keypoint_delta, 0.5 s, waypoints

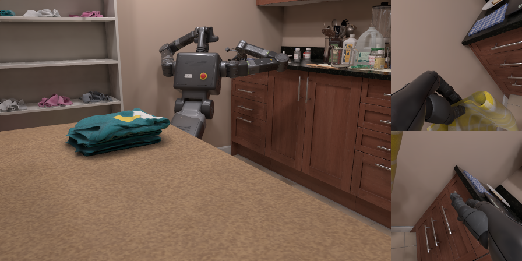R 324 237 2694, 3 95 30, 11 -30 95, 0, tips 65 95 80, 23 81 105, 5 84 111, -14 79 106, -31 69 91. L 79 154 2796, 7 97 22, -27 23 -94, 0, tips 16 -38 125, 19 -53 126, 4 -53 125, -12 -47 121, -28 -49 109. Base. Camera 1122, 0 26 97, 100 1 0

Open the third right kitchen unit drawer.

R504504507498500498498501498i500500500m500500500r500501501l500500500 L504504507501499503498502494t502474489i500515494m500506497r501501500 B487504500
